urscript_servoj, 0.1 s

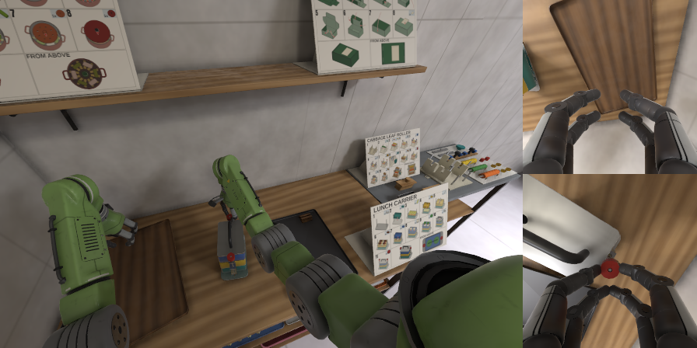R joints -11 46 5 57 129 136 119, 647 -84 1017, 0 0 -100, 93 36 0, 21, tips 17 -18 146, 18 19 146, -18 5 146, -18 -7 146. L joints 10 7 69 44 125 142 15, 592 291 1110, 17 3 -99, 16 99 6, 27, tips 18 21 147, 18 -21 147, -18 -22 147, -18 22 147. Torso joints 825. Base. Camera 115 -26 1682, 72 -25 -65, -32 -95 0
servoj([-0.1962, 0.7986, 0.0822, 0.9876, 2.2499, 2.3791, 2.0737]) # right
rq_move(212) # right
set_thumb([0.017, -0.018, 0.146]) # right
set_index([0.018, 0.019, 0.146]) # right
set_middle([-0.018, 0.005, 0.146]) # right
set_ring([-0.018, -0.007, 0.146]) # right
servoj([0.1796, 0.1158, 1.2114, 0.7645, 2.1777, 2.4744, 0.2620]) # left
rq_move(201) # left
set_thumb([0.018, 0.021, 0.147]) # left
set_index([0.018, -0.021, 0.147]) # left
set_middle([-0.018, -0.022, 0.147]) # left
set_ring([-0.018, 0.022, 0.147]) # left
set_torso([0.825])
set_base([0.000, 0.000, 0.0000])

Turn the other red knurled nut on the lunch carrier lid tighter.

servoj([-0.1955, 0.7987, 0.0816, 0.9876, 2.2485, 2.3779, 2.0788]) # right
rq_move(206) # right
set_thumb([0.017, -0.020, 0.146]) # right
set_index([0.018, 0.022, 0.146]) # right
set_middle([-0.018, 0.006, 0.145]) # right
set_ring([-0.018, -0.008, 0.145]) # right
servoj([0.1797, 0.1150, 1.2124, 0.7648, 2.1774, 2.4749, 0.2615]) # left
rq_move(200) # left
set_thumb([0.018, 0.022, 0.147]) # left
set_ring([-0.018, 0.021, 0.147]) # left
set_base([0.000, 0.000, 0.0001])
